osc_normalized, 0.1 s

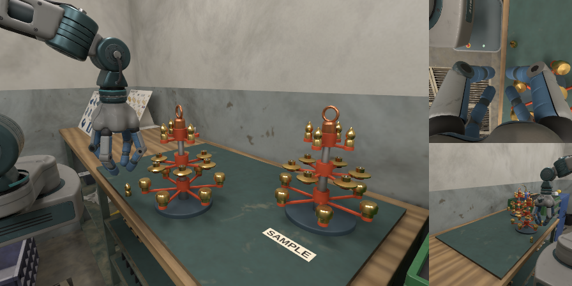R 249 -153 134, -2 7 -100, 73 -68 -6, 34, tips 0 -26 158, 26 0 158, 0 26 157, -26 0 157. Base. Camera 87 -739 339, 61 75 -26, 78 -63 -1

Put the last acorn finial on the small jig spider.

[0.041, 0.081, -0.036, -0.028, -0.004, 0.012, 0.58, 0.000, 0.000, 0.000, 0.000, 0.000, 0.000, 0.000, 0.000, 0.000, 0.000, 0.000, 0.000, 0.000, 0.000, 0.000]
